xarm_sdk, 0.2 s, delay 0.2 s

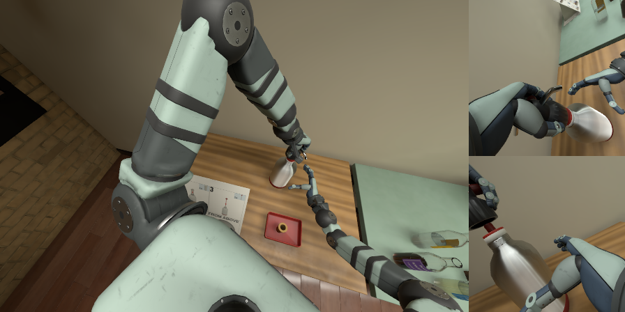R 516 27 131, 2 99 -17, 100 -2 0, 81, tips 13 -31 89, 18 110 89, 3 111 90, -10 111 87. L 512 77 275, 0 0 -100, -92 40 0, 42, tips 12 -10 105, 18 -63 105, 4 -67 105, -11 -63 102. Base. Head 40 58. Camera 109 44 774, 41 34 -85, 64 -77 0
right.set_servo_cartesian([515.6, 27.0, 131.2, -179.4, -80.4, 88.4])
right.set_gripper_position(850)
right.move_thumb(12.8, -30.8, 89.4)
right.move_index(17.8, 110.1, 89.5)
right.move_middle(3.2, 111.1, 90.4)
right.move_ring(-10.3, 110.9, 87.5)
left.set_servo_cartesian([512.0, 76.9, 274.9, 179.8, 0.2, -113.4])
left.set_gripper_position(445)
left.move_thumb(11.8, -10.4, 104.6)
left.move_index(18.4, -63.0, 105.4)
left.move_middle(4.0, -67.3, 105.5)
left.move_ring(-10.8, -63.2, 102.1)
base.move(0.0, 0.0, 0.0)
head.move(39.8, 57.6)

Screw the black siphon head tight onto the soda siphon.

right.set_servo_cartesian([515.7, 35.5, 129.8, -179.4, -80.5, 88.4])
right.move_thumb(12.8, -28.0, 92.1)
right.move_index(17.8, 107.4, 91.6)
right.move_middle(3.2, 107.9, 92.6)
right.move_ring(-10.3, 106.9, 90.4)
left.set_servo_cartesian([512.9, 75.2, 269.4, 180.0, 0.2, -113.4])
left.set_gripper_position(288)
left.move_thumb(13.7, -46.4, 93.6)
left.move_index(17.2, -43.9, 100.4)
left.move_middle(3.9, -54.0, 102.5)
left.move_ring(-10.2, -57.7, 101.0)
head.move(39.7, 57.5)
